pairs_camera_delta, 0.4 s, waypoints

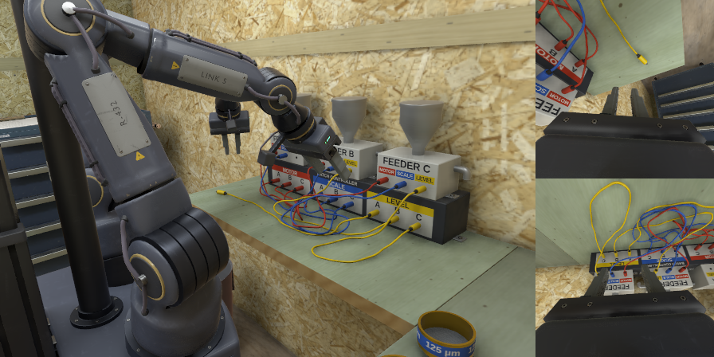R 130 -17 787, 55 59 59, -61 -20 77, 59. L -105 -87 1156, 2 74 67, -100 7 -5, 22. Base. Camera 1180, -5 -95 -30

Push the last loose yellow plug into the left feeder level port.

R: position x=+0 y=+0 z=+0 | L: position x=-36 y=+45 z=+24 rotation rx=-1.6 ry=-26.0 rz=-8.1 | base forward=+0 left=+0 turn_left=+0.0
